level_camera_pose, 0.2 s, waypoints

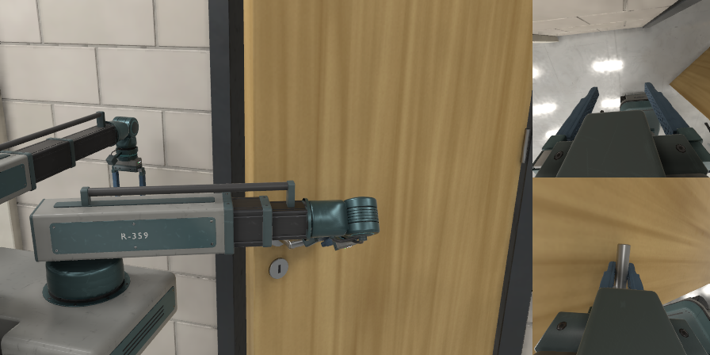R 131 499 1131, -18 53 83, 28 83 -47, 19. L -439 611 1684, 0 100 0, 96 0 -28, 80. Camera 1540, 0 30 95, 100 0 0
R533625533482553583528583453019 L390653671500600500596500472080

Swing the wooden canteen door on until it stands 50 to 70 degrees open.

R541625522480553583531583454000
